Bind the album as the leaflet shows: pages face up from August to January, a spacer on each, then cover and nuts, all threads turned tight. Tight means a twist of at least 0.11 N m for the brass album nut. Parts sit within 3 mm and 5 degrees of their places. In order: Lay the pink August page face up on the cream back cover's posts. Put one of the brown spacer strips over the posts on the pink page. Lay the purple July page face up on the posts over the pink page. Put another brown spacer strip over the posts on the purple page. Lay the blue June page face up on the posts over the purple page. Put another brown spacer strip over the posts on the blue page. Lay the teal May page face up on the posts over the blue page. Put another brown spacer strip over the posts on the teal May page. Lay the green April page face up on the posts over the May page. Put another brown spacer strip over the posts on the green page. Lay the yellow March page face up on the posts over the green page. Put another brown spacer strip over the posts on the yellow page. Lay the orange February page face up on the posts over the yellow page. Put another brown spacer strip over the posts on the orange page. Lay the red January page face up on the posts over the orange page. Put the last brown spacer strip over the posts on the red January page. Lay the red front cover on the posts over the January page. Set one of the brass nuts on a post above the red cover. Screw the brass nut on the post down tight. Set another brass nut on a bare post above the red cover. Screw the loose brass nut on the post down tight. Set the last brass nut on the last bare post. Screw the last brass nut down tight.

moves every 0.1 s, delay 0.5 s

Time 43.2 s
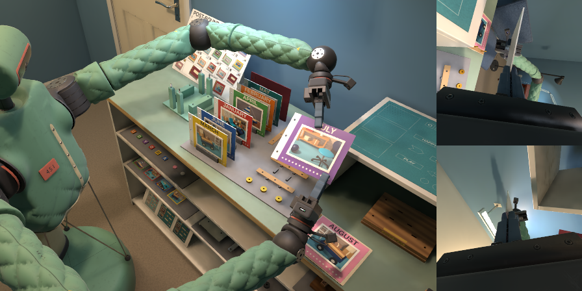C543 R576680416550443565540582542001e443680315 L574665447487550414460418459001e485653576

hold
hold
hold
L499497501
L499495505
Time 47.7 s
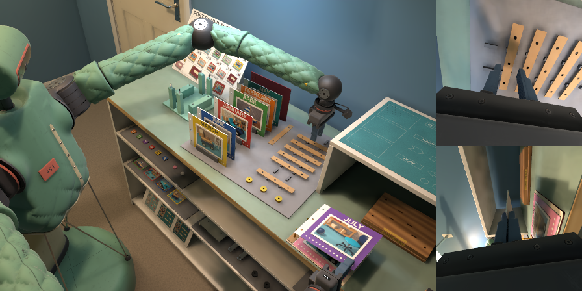C543 R588716373574500568511599488001e433667306 L597726506500600500431500427031e486650569

R499502500 L499501500
R499503500
R499503500 L498499500500499500469
R499502500 L498498500
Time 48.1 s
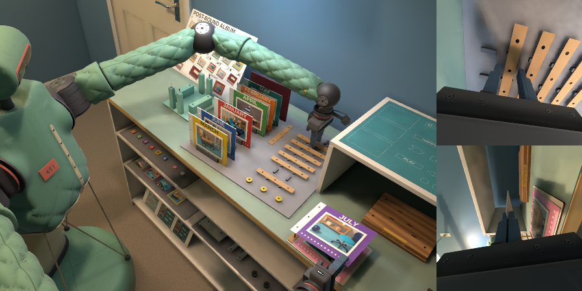C543 R586717375574500567511599488001e431669304 L597732506500600500431500427031e487653569

R498502500 L499498500500500500500
L499498500
hold
hold
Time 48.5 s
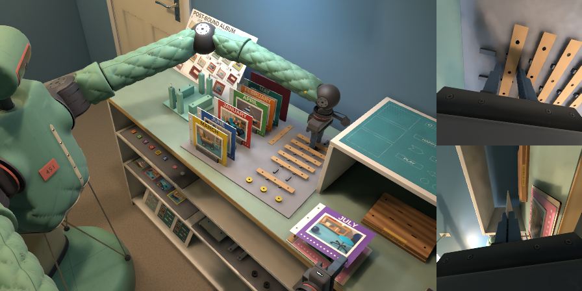C543 R586718375574500567511599488001e431669304 L597733506500600500431500428031e488654569

hold
hold
hold
R499503500 L499491500
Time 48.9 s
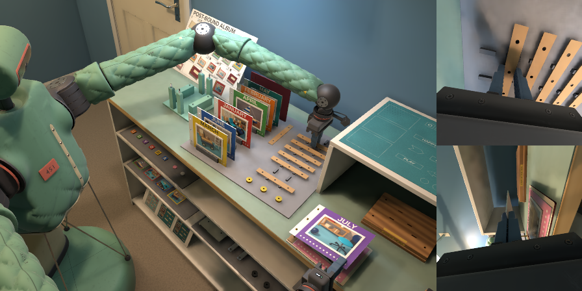C543 R586720375574500567511599488001e432670304 L597733506500600500432500427019e488654569

R499508500 L498483499500501500500
R499511500 L491475492500504500500
R499512500 L483472483500508500500e500490492
R498512500 L473478473500513500500e500490493
R498510499500500500521 L465489465500517500500e501494494
R499505499 L461497461500519500500e502498494
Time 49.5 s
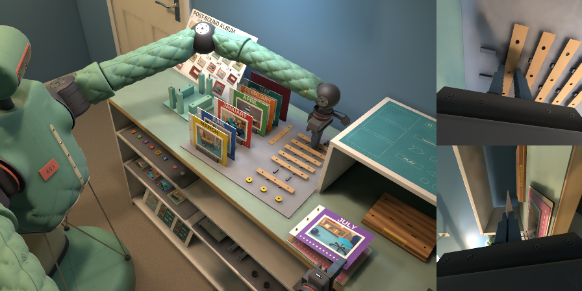C543 R586721375574500567511599488001e432671304 L597732506500600500431500427019e487654569

L460497459500520501500e503499492
R499499500 L462497461500519501500e504500490
R498499500 L462498460500520501500e505500488
R495499497 L469498460499520500500e508502483
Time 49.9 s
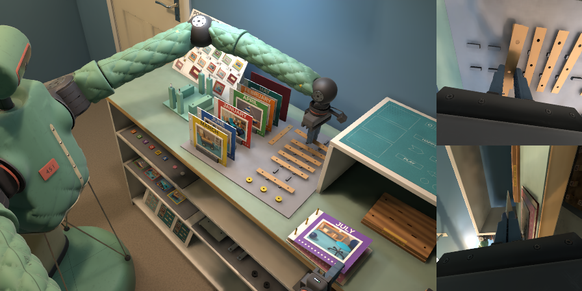C543 R586726375574500567511599488001e433674304 L589723498500600500422500438019e485647570

R491498492 L477497460499519500500
R486498488 L485497459500519500500
R484498486 L491497460500519501500
R485498487 L494497459500520501500
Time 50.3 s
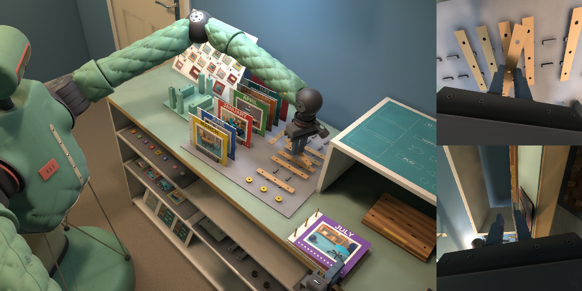C543 R586727375574500568511599488022e433675305 L573723482500600500407500462019e484644571

R489498490 L496498460500519500500e514508464
R493498496 L498497459499520499500e514508462
L501497460499520500500e514510460
L505497461500519500500
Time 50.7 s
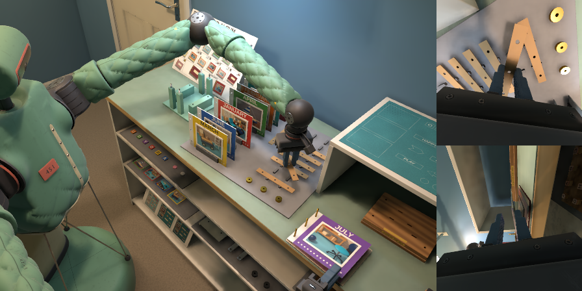C543 R582727372574500567511599488022e430675302 L564722465500600500401500490019e485643565

L509497461500519500500
L512498460500520499500
L513498459499520499500
L513497460499519499500
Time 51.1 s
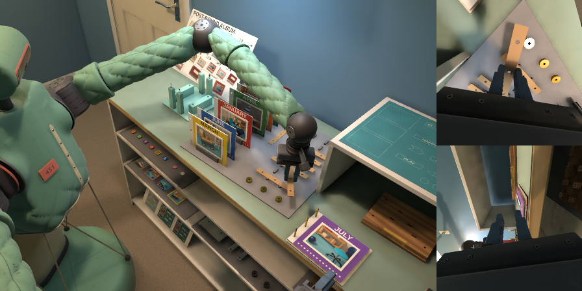C543 R578727368574500567511599488022e426674298 L563721448500600500402500518019e490644553

L513497460500519500500
L513498463500518500500
L511500466500516500500e504518448
L508503478499511499500
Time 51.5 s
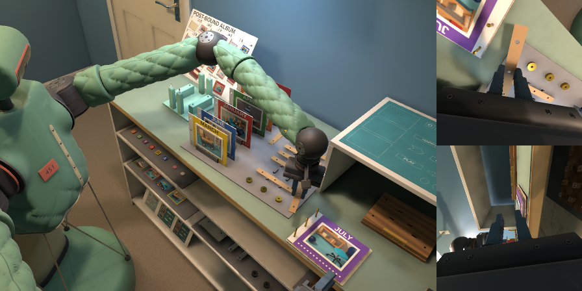C543 R578728368574500567511599488022e426674298 L567721430500600500411499545019e494647536

L504505488499507499500
L502504497
hold
hold
